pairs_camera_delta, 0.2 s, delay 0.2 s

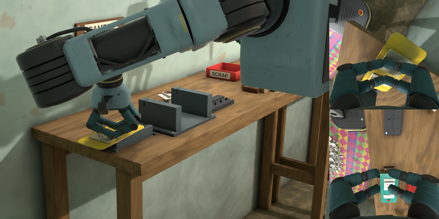R 264 -177 1501, 0 95 31, -79 -19 59, 14, tips 19 -15 109, 19 15 109, -19 15 109, -19 -15 110. L -112 61 1137, 5 89 46, -99 0 12, 0, tips 19 5 108, 19 -7 109, -19 -5 108, -19 5 108. Base. Camera 434, 0 -95 -31

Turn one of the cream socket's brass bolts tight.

R: position x=+0 y=+0 z=+0 grip=-1 thumb thumb_x=+0 thumb_y=+0 thumb_z=+0 index index_x=+0 index_y=+0 index_z=+0 middle middle_x=+0 middle_y=+0 middle_z=+0 ring ring_x=+0 ring_y=+0 ring_z=+0 | L: position x=+17 y=+5 z=-12 rotation rx=+2.8 ry=+60.0 rz=+22.8 thumb thumb_x=+0 thumb_y=-11 thumb_z=-8 index index_x=+0 index_y=+17 index_z=-16 middle middle_x=+0 middle_y=+16 middle_z=-14 ring ring_x=+0 ring_y=-16 ring_z=-14 | base forward=+0 left=+0 turn_left=+0.0
